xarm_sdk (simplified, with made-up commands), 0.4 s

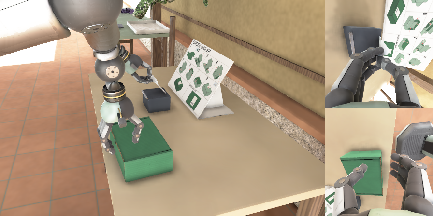R 469 -129 167, 8 -1 -100, -100 1 -8, 56, tips 0 -38 145, 23 36 146, 0 36 147, -23 36 146. L 726 348 154, 70 -7 -71, 71 -6 71, 0, tips 0 4 143, 23 2 143, 0 -9 147, -23 2 143. Base. Camera 319 -783 631, 34 81 -47, 92 -38 1
right.set_servo_cartesian([469.4, -128.7, 167.0, -175.3, -0.4, -90.9])
right.set_gripper_position(379)
right.move_thumb(0.0, -37.8, 145.2)
right.move_index(23.0, 36.2, 146.5)
right.move_middle(0.0, 36.2, 146.5)
right.move_ring(-23.0, 36.3, 146.4)
left.set_servo_cartesian([726.5, 348.0, 154.1, 135.1, 0.6, 84.6])
left.set_gripper_position(0)
left.move_thumb(0.0, 3.5, 143.2)
left.move_index(23.0, 1.9, 143.5)
left.move_middle(0.0, -8.9, 147.5)
left.move_ring(-23.0, 1.9, 143.2)
base.move(0.0, 0.0, 0.0)

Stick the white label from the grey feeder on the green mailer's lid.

right.set_servo_cartesian([469.4, -128.6, 167.1, -175.2, -0.3, -90.9])
right.set_gripper_position(384)
right.move_thumb(0.0, -38.2, 145.2)
right.move_index(23.0, 36.3, 146.5)
right.move_middle(0.0, 36.3, 146.6)
right.move_ring(-23.0, 36.7, 146.4)
left.set_servo_cartesian([742.6, 346.6, 201.6, 135.1, 0.6, 84.6])
left.move_thumb(0.0, -4.6, 139.6)
left.move_index(23.0, 1.5, 143.4)
left.move_middle(0.0, 7.2, 139.4)
left.move_ring(-23.0, 2.9, 142.3)
base.move(0.1, 0.0, 0.0)
